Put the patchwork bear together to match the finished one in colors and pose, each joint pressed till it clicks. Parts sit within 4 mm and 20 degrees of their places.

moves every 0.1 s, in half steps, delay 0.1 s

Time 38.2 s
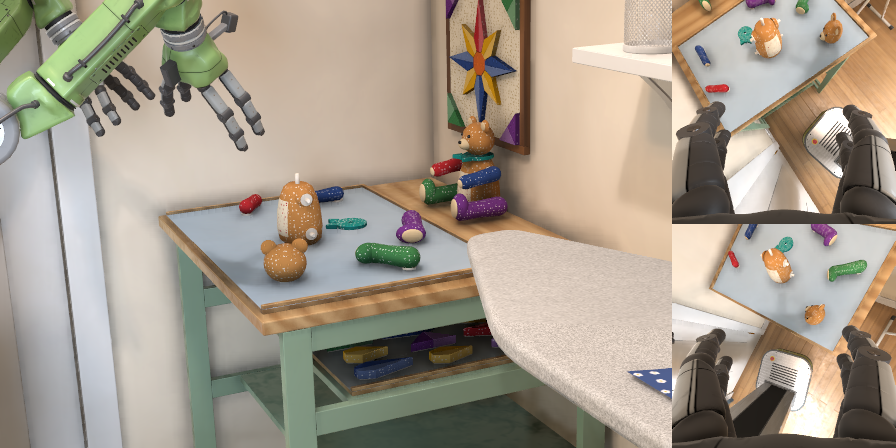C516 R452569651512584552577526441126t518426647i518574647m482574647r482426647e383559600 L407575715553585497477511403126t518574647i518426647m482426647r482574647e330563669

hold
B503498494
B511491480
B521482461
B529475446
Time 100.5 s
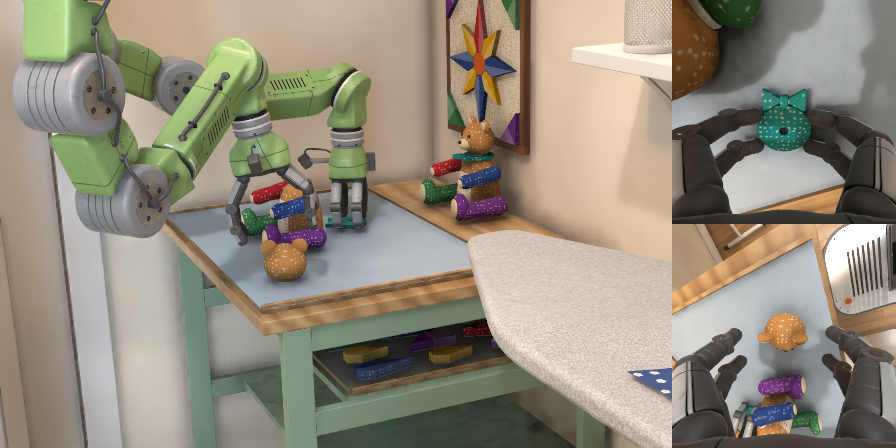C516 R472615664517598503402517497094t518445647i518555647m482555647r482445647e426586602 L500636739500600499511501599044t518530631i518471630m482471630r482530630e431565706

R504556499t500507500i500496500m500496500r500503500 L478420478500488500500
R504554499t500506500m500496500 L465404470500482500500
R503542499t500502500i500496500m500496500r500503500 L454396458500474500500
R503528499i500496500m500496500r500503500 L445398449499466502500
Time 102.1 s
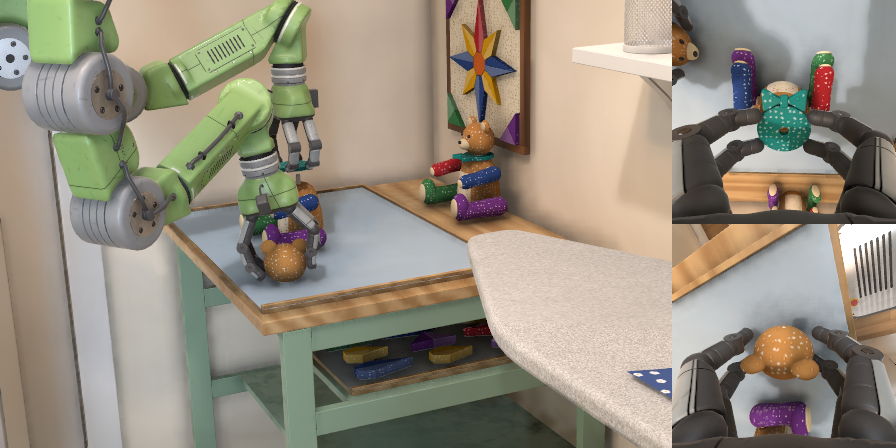C516 R474630665517598503402517497064t518459647i518539647m482536647r482459647e425589599 L477604717500600499462501593044t518530631i518471630m482471630r482530630e407563692

Rt500505500i500495500m500495500r500505500
Rt500505500i500495500m500495500r500505500
Rt500505500i500494500m500499500r500505500
Rt500500499i500494500r500500499
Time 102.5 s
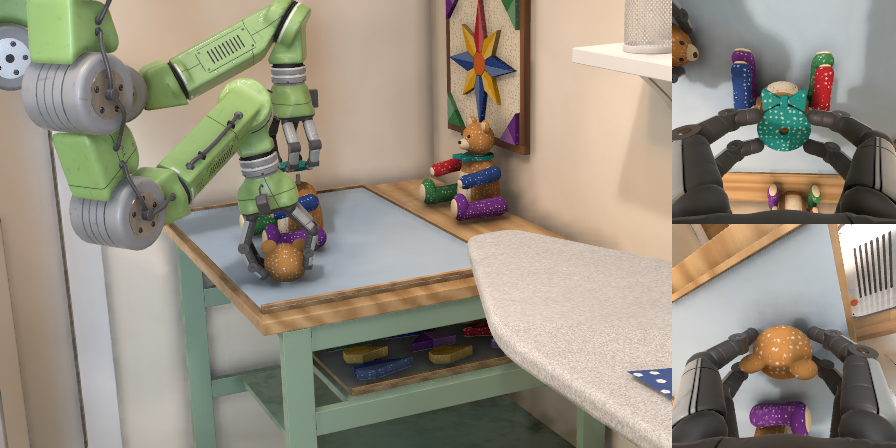C516 R474630665517598503402518497053t518465647i518533647m482532647r482464647e425589599 L477604717500600499462501593044t518530631i518471630m482471630r482530630e407563692

Rt500501499i500499499m500498499r500501499
Rt500507499i500490498m500488498r500511498
Rt500515498i500483495m500480495r500521496
Rt500519495i500476492m500474492r500527493
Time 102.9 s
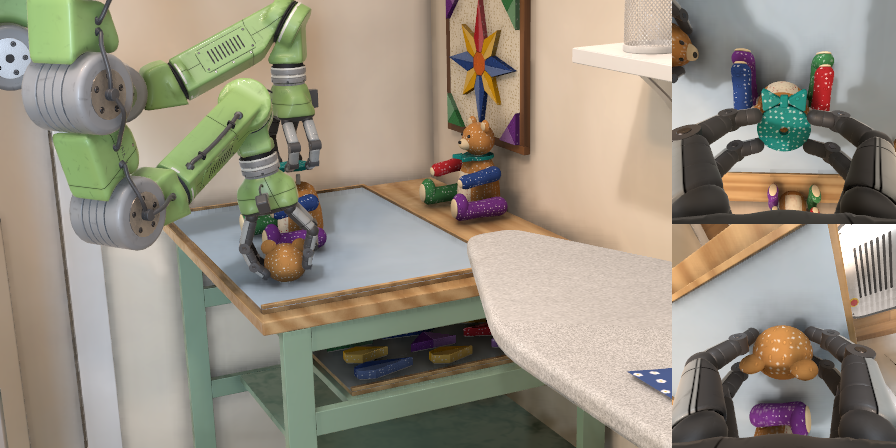C516 R474630665517598503402517497049t518466646i518531647m482532647r482464646e425589599 L477604717500600499462501593044t518530631i518471630m482471630r482530630e407563692

hold
R498492499t500516496i500477493 L499500497
R498482499500498500500 L501504498
R500470500498492499500t499515496 L503508497500502500500
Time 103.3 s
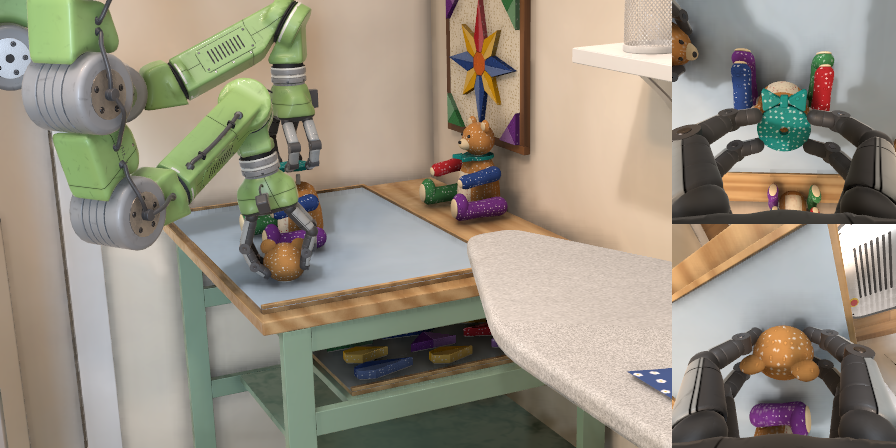C516 R474629665517598503402518497044t519469646i518529646m482531646r482467646e425588599 L477604717500600499462501593044t518530631i518471630m482471630r482530630e407563692

R504462499497482501500 L505512497
R510462503497462503500 L505518497500502500500
R513466506496440505500 L503520497501502498500t500493497i500510497m500510497r500490497
R518476510496418507500 L501520496t500497499i500504499m500504499r500496499
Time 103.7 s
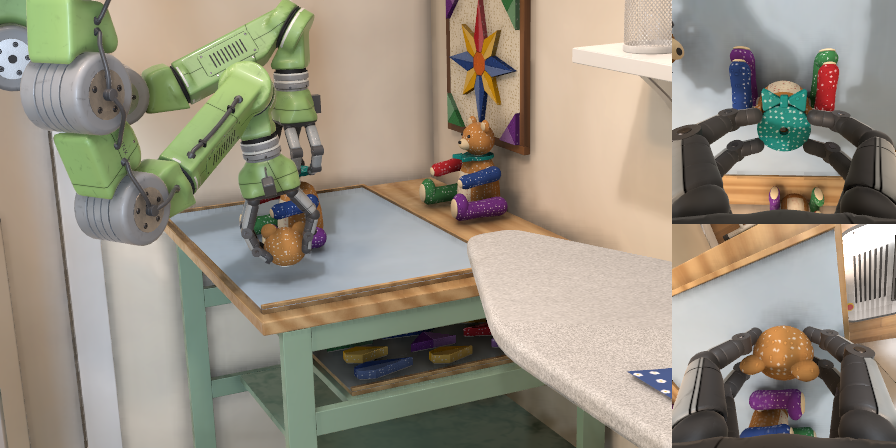C516 R475623665516599504403516483044t519469646i518529646m482531646r482467646e426587602 L478607717500600499464501593044t518530631i518471630m482471630r482530630e408565692

R522482511496402507500 L498518499t500501500i500499500m500499500r500501500
R524488510498394506500 L498512499t500502500
R524488512501392504500 L498506499t500503500i500498501m500498500r500502501
R525488512506390502500 Lt500503501i500497502m500497501r500503502
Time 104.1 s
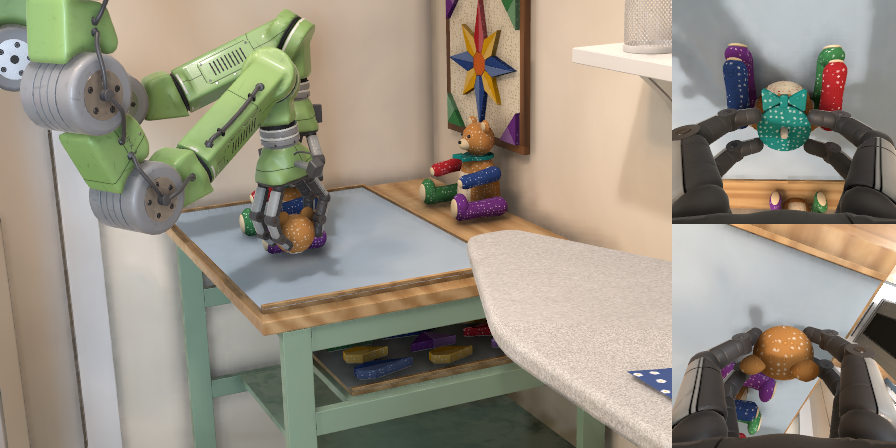C516 R479619668507599509432511427044t519469646i518529646m482531646r482467646e431585605 L478611717501600499464501593046t518531631i518470630m482470631r482531630e407567692

R524488512508392501500 Lt500504505i500494507m500494507r500506507
R520490509509406499500 L498492499m500495506r500505506
R517492507509424499500 L498480499i500497504
R511494506507448498500 L499464504r500500501
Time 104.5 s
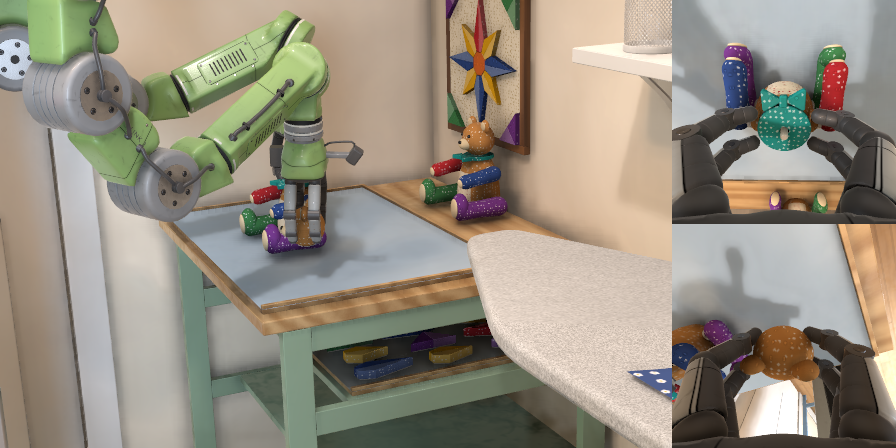C516 R483617671497599514498514401044t519469646i518529646m482531646r482467646e436581609 L478611717501600499464501593056t518536635i518464636m482464636r482536636e407567692

R506496502504470499500 L499454510503500499500t500501502i500499501m500499502r500501501
R502498501 L503450530507500492500t500506508i500494508m500494509r500506508
R500498500500496500500 L506454552511500487500t500510510i500488509m500488509r500512509
R498498499 L511464577516500482500t500514508i500485507m500485507r500515507
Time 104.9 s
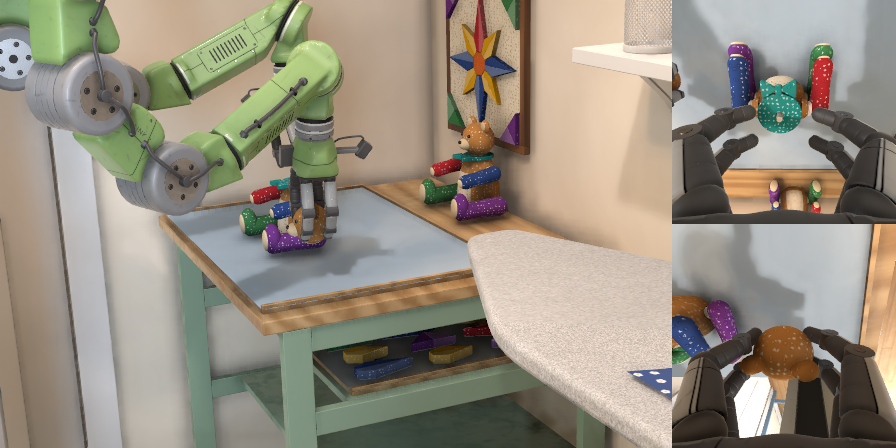C516 R485616672493598516524517404044t519469646i518529646m482531646r482467646e438580610 L479603720503600501464500593061t518538639i518461639m482461640r482539639e408564693

L515474593519500479500t500516504i500485503m500485503r500515503
L517482604521500475500m500490501r500510501
L519484607523500474500
L517484606523500474500
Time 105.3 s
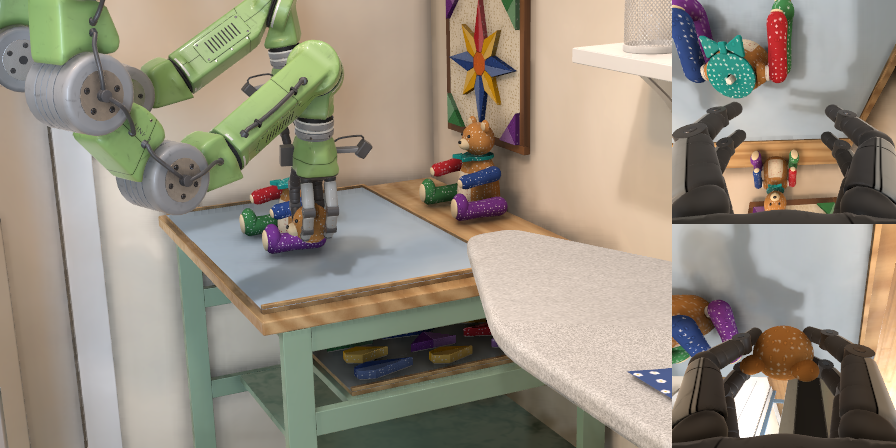C516 R485616672493598516524517405044t519469646i518529646m482531646r482467646e438580610 L482597739517598513464494593096t518556647i518444647m482444647r482556647e409566697

L515484604523500474500
L515484597521498475500
L514488582519498479500
L510490560516500484500
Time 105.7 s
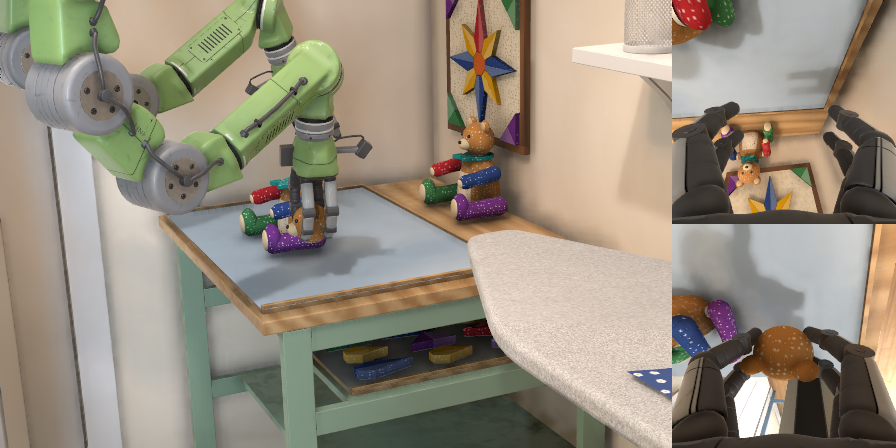C516 R485616672493598516524517404044t519469646i518529646m482531646r482467646e438580610 L486594760533590527462487591100t518558647i518442647m482442647r482558647e409569702

L507492538510500488500
L503496518
hold
L499498497503500499500
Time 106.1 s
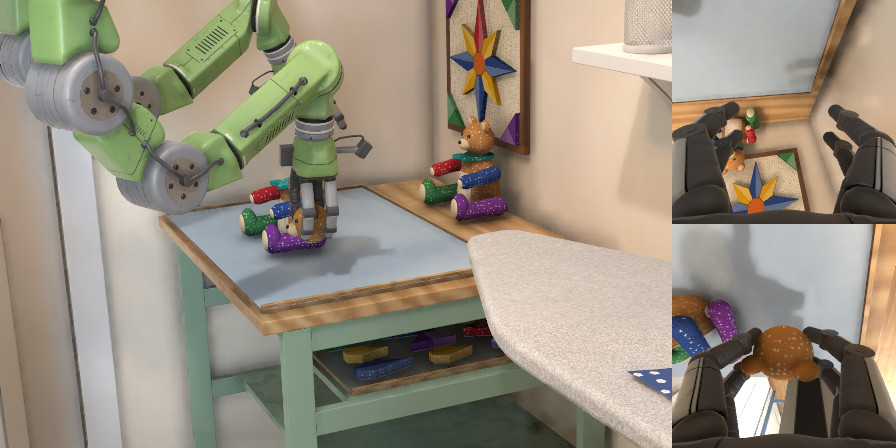C516 R485616672493598516524517404044t519469646i518529646m482531646r482467646e438580610 L488593770540585533460484590100t518558647i518442647m482442647r482558647e408570704

hold
hold
hold
R497492510500498500500t499524492i501465486m501462485r501536487
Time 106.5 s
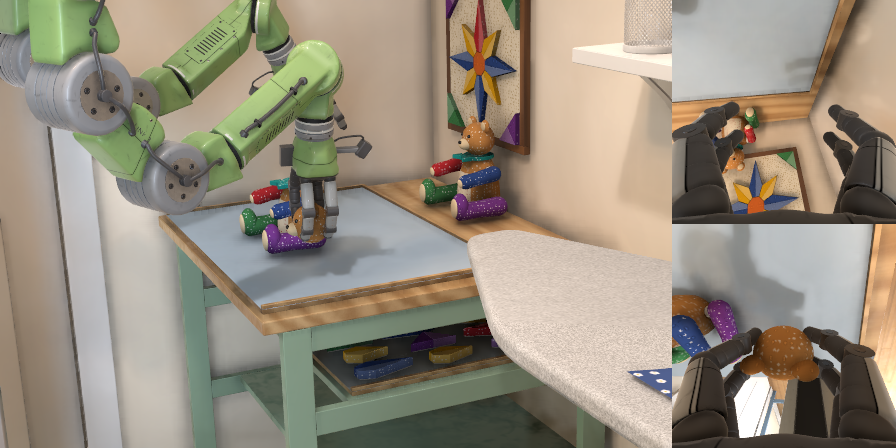C516 R485616672493598516524517404044t519469646i518529646m482531646r482467646e438580610 L488593770541585534460483590100t518558647i518442647m482442647r482558647e408571704

R494482525t500533487i501454477m501452475r501547478
R492466552500496500500t500533486i501454476m501451474r501548477
R487454575501494498500t499533486
R484444596503492499500
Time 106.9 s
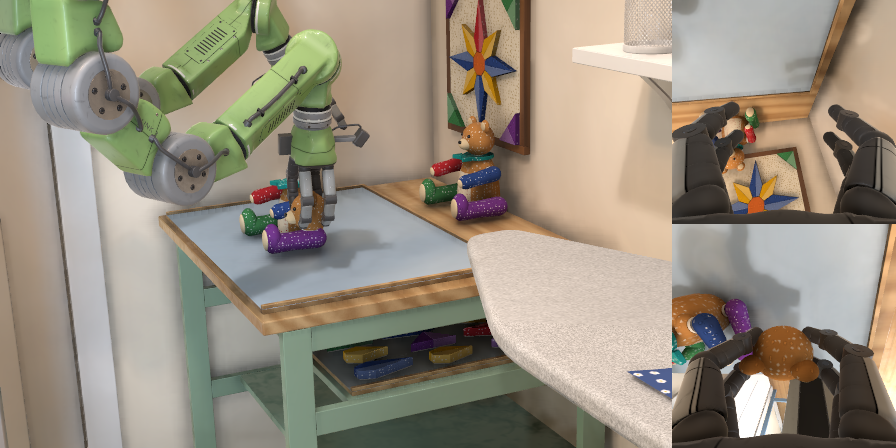C516 R484612679493599516526517405041t520470645i518528646m482529646r482468646e440578614 L488593770541585534460483590100t518558647i518442647m482442647r482558647e408571704

R482436610502490501500i501455476m501452475r501548477
R481432614502490501500
R479434611501490498500
R482450595503492499500
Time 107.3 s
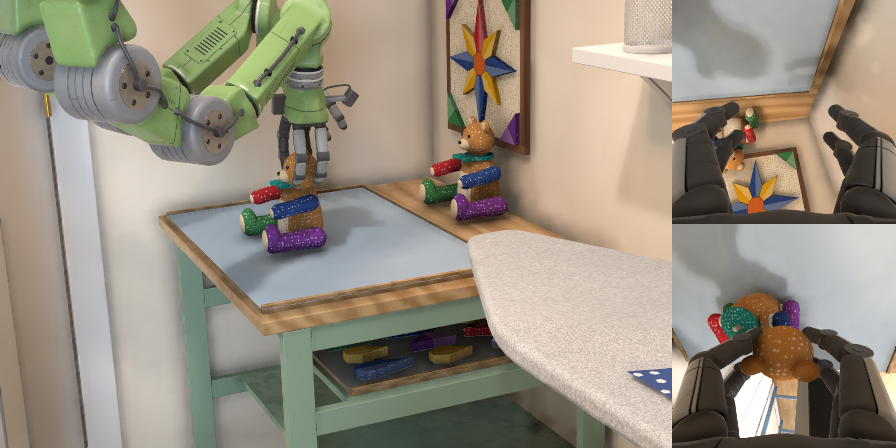C516 R480600702492599515532517407042t519470645i518528646m482530646r482468646e446568630 L488593770541585534460483590100t518558647i518442647m482442647r482558647e408571704

R487468575503494499500
R491490548
R494504525502498501500
R498510506
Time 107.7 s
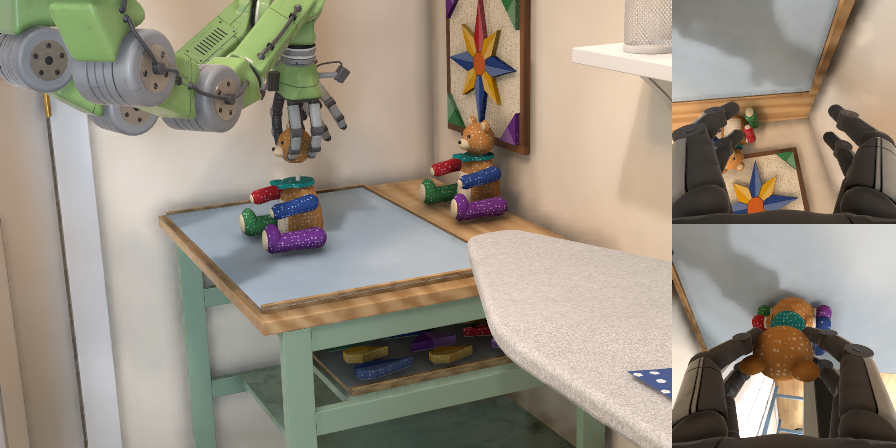C516 R478594717492599515536517408042t519470645i518528646m482530646r482468646e448560643 L488593770541585534460483590100t518558647i518442647m482442647r482558647e408571704

R501506498
hold
R499500497
hold
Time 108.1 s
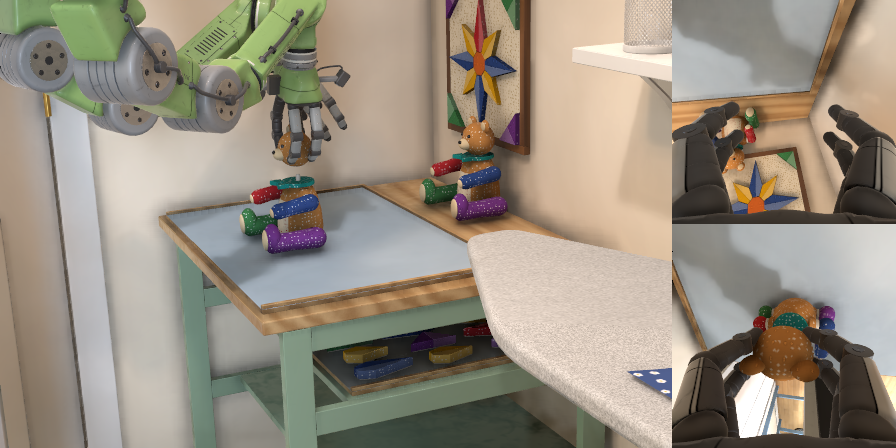C516 R478596717491598515536518409042t519470645i518528646m482530646r482468646e449560643 L488593770541585534460483590100t518558647i518442647m482442647r482558647e408571704

hold
R499502496501500498500
R501508496501498498500
R501516496
R501520498499498497500
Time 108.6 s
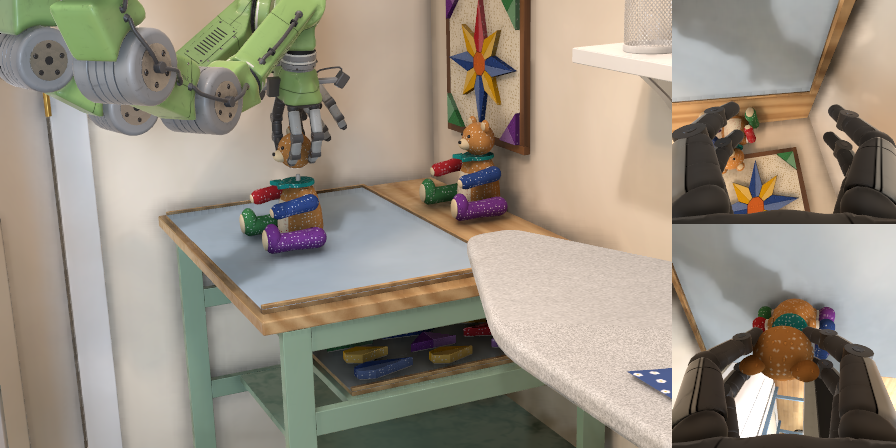C516 R478597717492598515537517409042t519470645i518528646m482530646r482468646e448561643 L488593770541585534460483590100t518558647i518442647m482442647r482558647e408571704

R499524497t499532487i501455476m501452475r501548477
R499522497i501455476m501452475r501548477
R499520497i501455476m501452475r501548477
R499524496i501455476m501452475r501548477
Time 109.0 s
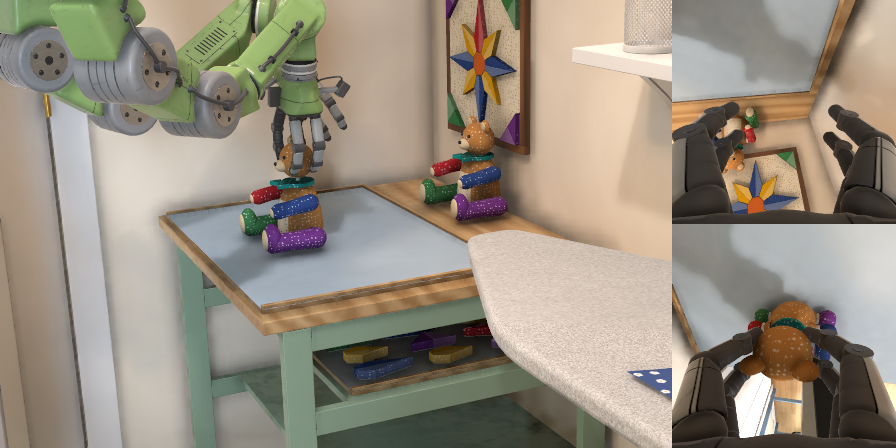C516 R478601717493599515538516409041t519470645i518528646m482530646r482468646e448562643 L488593770541585534460483590100t518558647i518442647m482442647r482558647e408571704

R499530496i501455476m501453475r501548477
R499534497i501455477m501453476r501548477
R499532497
hold
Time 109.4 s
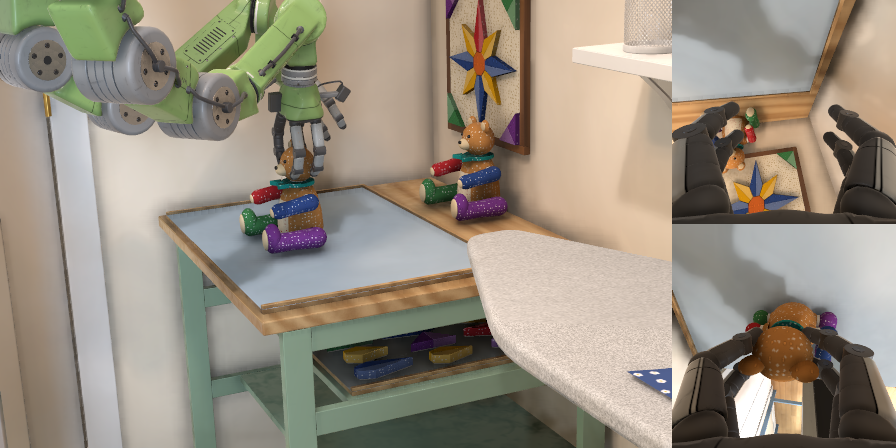C516 R479603717493599516538517409041t519470645i518527645m482529645r482468646e448562643 L488592770541585534460483590100t518558647i518442647m482442647r482558647e408571704

R497520495
R497510497
R497500497
R497494497
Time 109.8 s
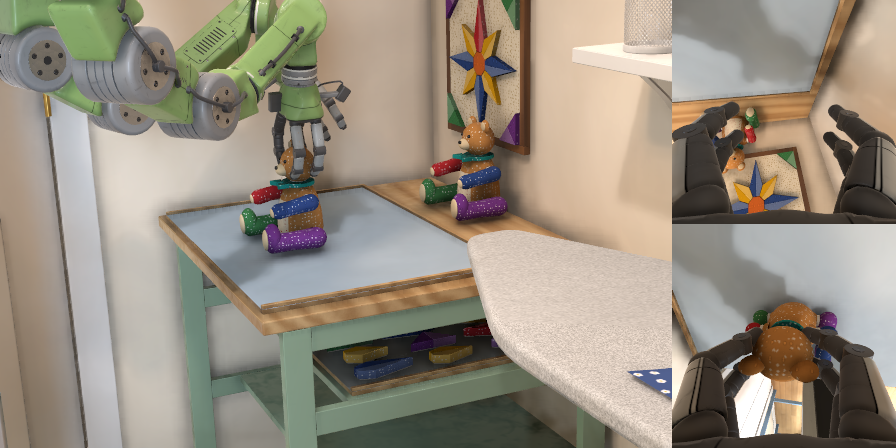C516 R478603717493599515538517409041t519470645i518527645m482529645r482468646e448562643 L488593770541585534460483590100t518558647i518442647m482442647r482558647e408571704

R497492495
R497492495
hold
hold
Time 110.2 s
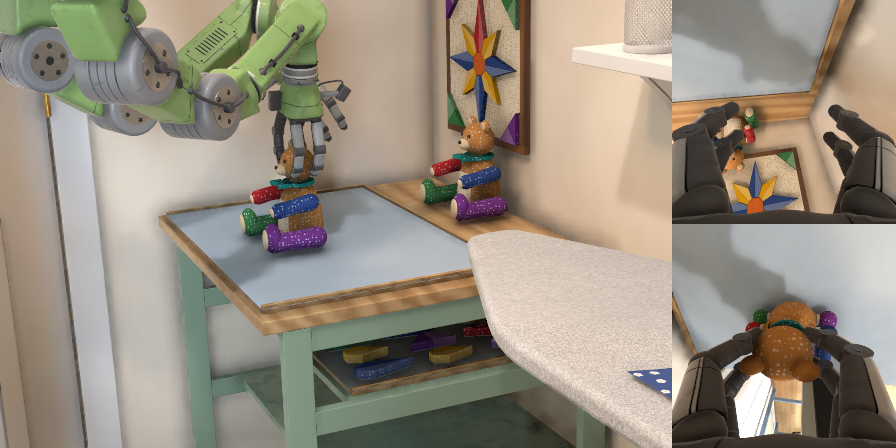C516 R478602717493599514538516409041t520470645i518527646m482529646r482468646e448562643 L488593770541585534460483590100t518558647i518442647m482442647r482558647e408571704

hold
hold
Rt499517495i500475491m500474491r500526492
R499498497t500499500i500499500m500499500r500501500
R499500497i500501500m500501500r500499500
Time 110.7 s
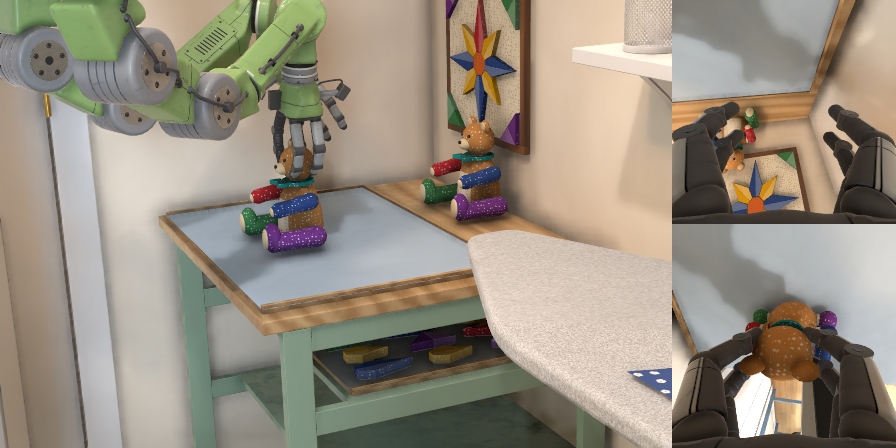C516 R478602717493599515538516409042t520470645i518528646m482530646r482468646e448562643 L488593770541585534460483590100t518558647i518442647m482442647r482558647e408571704

R499500497t500499500i500501500m500501500r500499500
R499500497t500499500i500501500m500501500r500499500
Rt500498500i500501500m500501500r500499500
Rt499491500i500511500m500509500r500492500
Rt499484500i500519500m500516500r500486500
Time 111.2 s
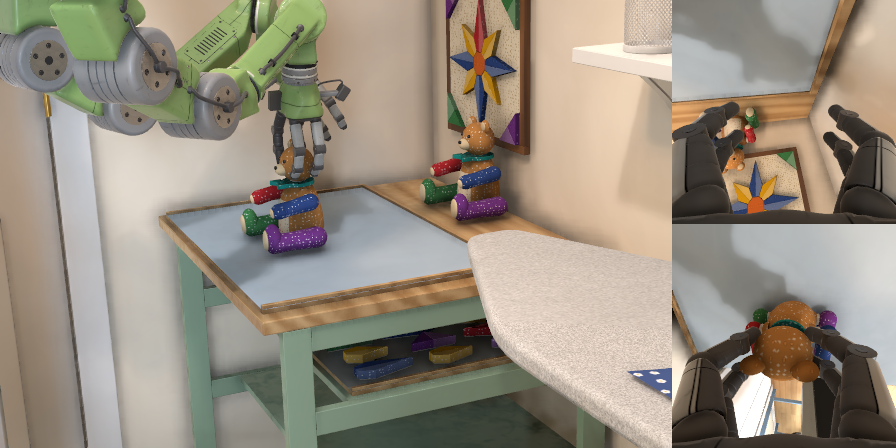C516 R478602717493599515538516409048t520467646i518531646m482533646r482464646e448562643 L488593770541585534460483590100t518558647i518442647m482442647r482558647e408571704

R499496496t499487501r500488500
R500488494t499494501i500508500m500507500r500495500
R501470492t500500501i500501500m500501500
R503454490i500498500
